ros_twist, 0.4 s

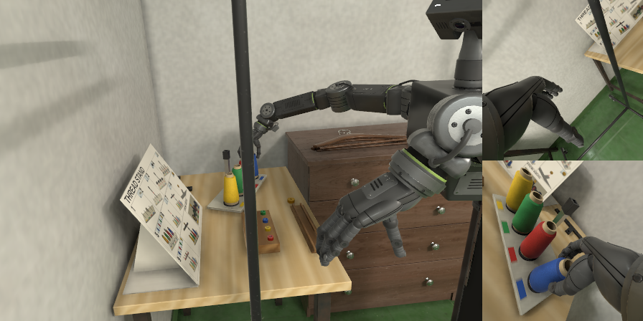R 597 -524 107, 0 0 -100, 94 35 0, 46, tips 12 9 104, 20 68 105, 5 68 105, -8 36 47, -18 35 43. L 370 421 318, 0 0 -100, -100 0 0, 81, tips 13 10 103, 18 -89 104, 3 -90 105, -11 -90 102, -24 -88 86. Base. Camera 476 829 605, 11 -93 -35, -99 -10 -6

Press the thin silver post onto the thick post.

right_twist: {linear: {x: -0.001, y: 0.053, z: 0.088}, angular: {x: 0.00, y: 0.00, z: -0.05}}
right_gripper: {position: 0.053}
right_thumb: {thumb_x: 0.000, thumb_y: 0.000, thumb_z: 0.000}
right_index: {index_x: 0.000, index_y: 0.000, index_z: 0.000}
right_middle: {middle_x: 0.000, middle_y: 0.000, middle_z: 0.000}
right_ring: {ring_x: 0.000, ring_y: -0.001, ring_z: 0.009}
right_little: {little_x: 0.000, little_y: -0.001, little_z: 0.005}
left_twist: {linear: {x: 0.000, y: 0.000, z: 0.000}, angular: {x: 0.00, y: 0.00, z: 0.00}}
left_gripper: {position: 0.081}
left_thumb: {thumb_x: 0.000, thumb_y: 0.000, thumb_z: 0.000}
left_index: {index_x: 0.000, index_y: 0.000, index_z: 0.000}
left_middle: {middle_x: 0.000, middle_y: 0.000, middle_z: 0.000}
left_ring: {ring_x: 0.000, ring_y: 0.000, ring_z: 0.000}
left_little: {little_x: 0.000, little_y: 0.000, little_z: 0.000}
cmd_vel: {linear: {x: 0.000, y: 0.000}, angular: {z: 0.000}}
